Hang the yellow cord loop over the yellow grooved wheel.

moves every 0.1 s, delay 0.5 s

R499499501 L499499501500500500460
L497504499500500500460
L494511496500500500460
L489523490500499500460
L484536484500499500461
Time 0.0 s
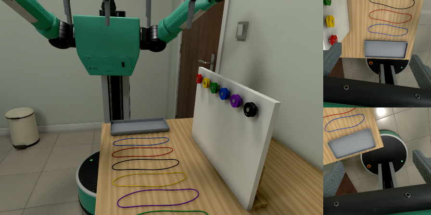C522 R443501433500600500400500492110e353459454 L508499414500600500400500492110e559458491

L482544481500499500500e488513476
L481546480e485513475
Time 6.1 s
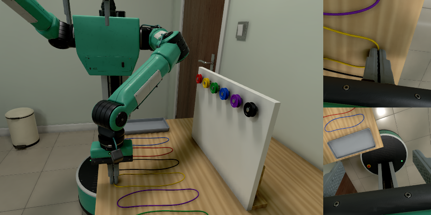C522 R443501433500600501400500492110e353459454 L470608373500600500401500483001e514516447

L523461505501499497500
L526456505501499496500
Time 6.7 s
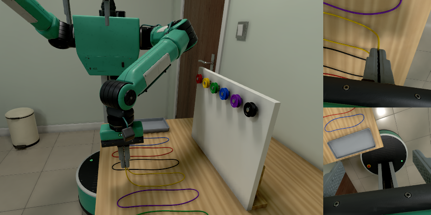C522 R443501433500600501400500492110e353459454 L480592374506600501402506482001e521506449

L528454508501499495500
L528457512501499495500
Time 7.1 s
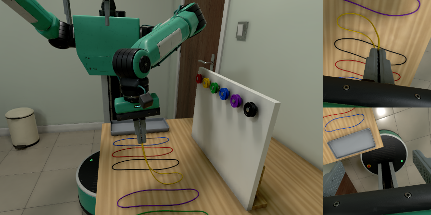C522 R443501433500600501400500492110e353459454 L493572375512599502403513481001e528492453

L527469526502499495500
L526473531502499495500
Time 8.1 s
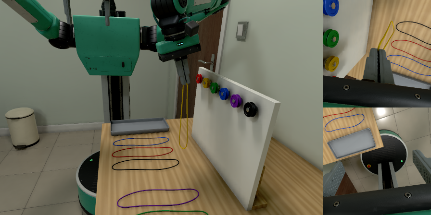C522 R443501433500600501400500492110e353459454 L523536400529595506407530480001e552471474

L503497509501499499500
L500498504
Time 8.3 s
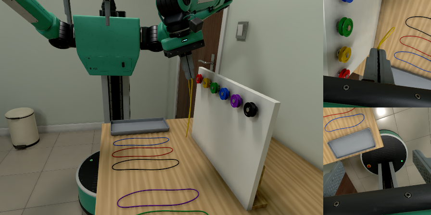C522 R443501433500600501400500492110e353459454 L527535407531595506407532479001e557468480

L499498502
hold
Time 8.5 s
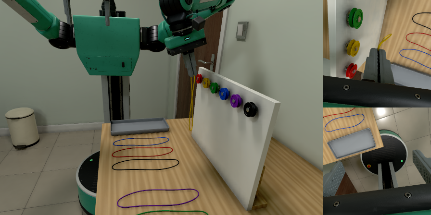C522 R443501433500600501400500492110e353459454 L529534412532594507408533479001e561467484

hold
L499499501
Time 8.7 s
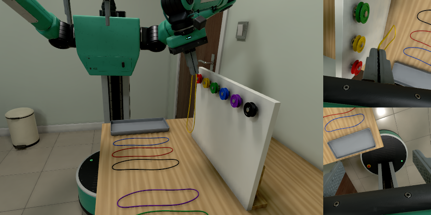C522 R443501433500600501400500492110e353459454 L531533414533594507408534479001e563467487

hold
L498499501
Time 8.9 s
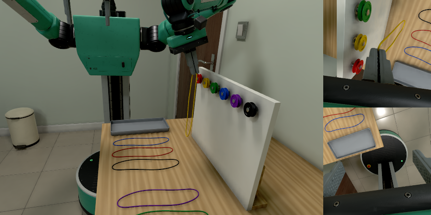C522 R443501433500600501400500492110e353459454 L531533415533594508408534479001e563467487

hold
hold
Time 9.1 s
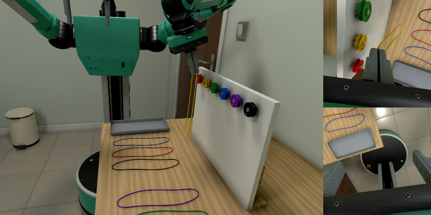C522 R443501433500600501400500492110e353459454 L531533415534594508409534479001e563467487

hold
hold
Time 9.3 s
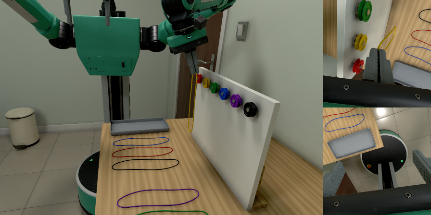C522 R443501433500600501400500492110e353459454 L531533415533594508408534479001e563467487

hold
L505499503500501500500
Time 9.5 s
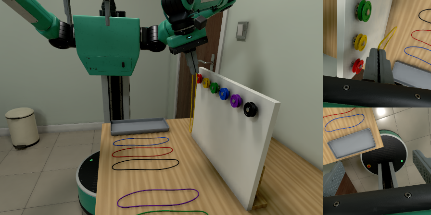C522 R443501433500600501400500492110e353459454 L531533415533594508409534479001e563467487

L512499505
L515499506
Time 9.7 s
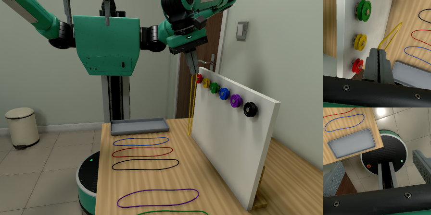C522 R443501433500600501400500492110e353459454 L531533415534594508409534479001e563467487

L515499506
L514499505e506501507
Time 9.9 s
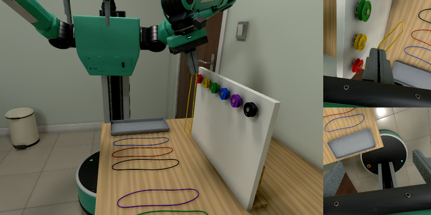C522 R443501433500600501400500492110e353459454 L531533415534594508408534479001e563467487

L513499505e505500506
L509500505
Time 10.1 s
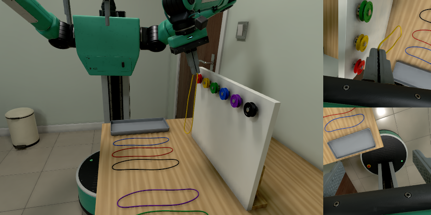C522 R443501433500600501400500492110e353459454 L532533415534594508408534480001e564467488

L505501506
L501501507
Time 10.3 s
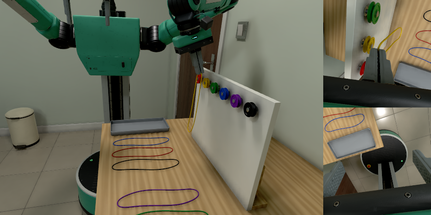C522 R443501433500600501400500492110e353459454 L536533416533594508408534480001e566468490

L498501508
L497501507
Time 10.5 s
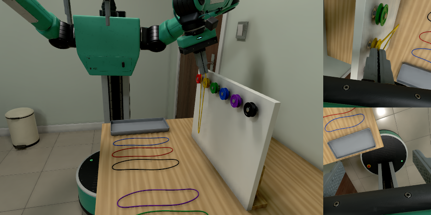C522 R443501433500600501400500492110e353459454 L539533417533594508408534480001e568468492

L497501505
L498501501
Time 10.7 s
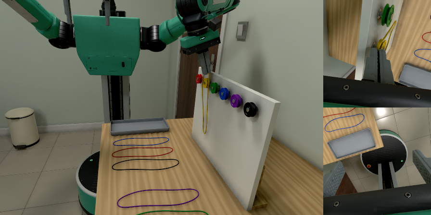C522 R443501433500600501400500492110e353459454 L541533418533594508408534480001e569469493

L499501498
L499500498
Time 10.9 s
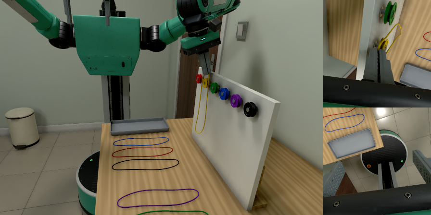C522 R443501433500600501400500492110e353459454 L542534419533594508408534480001e570469494

hold
L499499501
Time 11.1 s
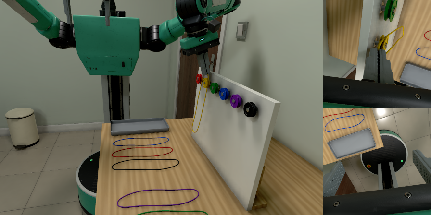C522 R443501433500600501400500492110e353459454 L541534420533594508408534480001e571469495

hold
hold
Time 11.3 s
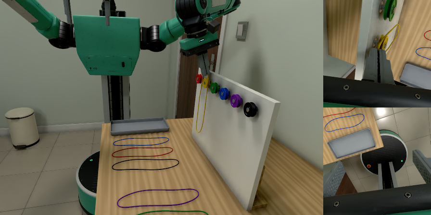C522 R443501433500600501400500492110e353459454 L541535420533594508408534480001e571469495

hold
hold
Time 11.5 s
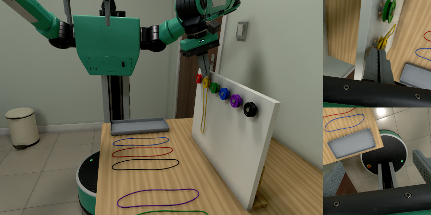C522 R443501433500600501400500492110e353459454 L541535420533594508408534480001e571470495

L499498501500500500511
hold
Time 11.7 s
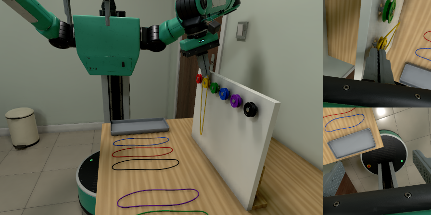C522 R443501433500600501400500492110e353459454 L541535420533594508408534480001e571470494

hold
hold
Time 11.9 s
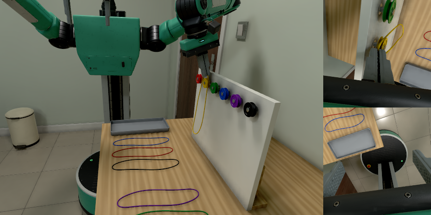C522 R443501433500600501400500492110e353459454 L541535420533594508408534480001e571470495

hold
L497496501
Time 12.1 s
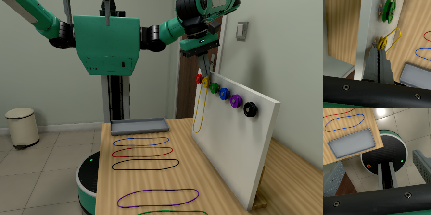C522 R443501433500600501400500492110e353459454 L541535420533594508408534480005e571470495

L495492500
L489487499
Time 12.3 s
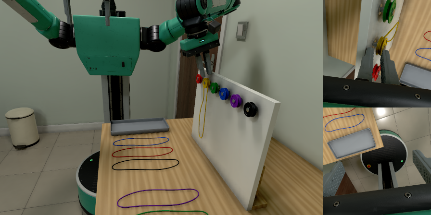C522 R443501433500600501400500492110e353459454 L541535420533594508408534480012e571470495

L482482497
L473479495
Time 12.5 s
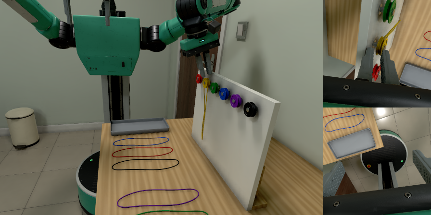C522 R443501433500600501400500492110e353459454 L541535420533594508408534480012e571470495

L467478494e477485485
L466480493
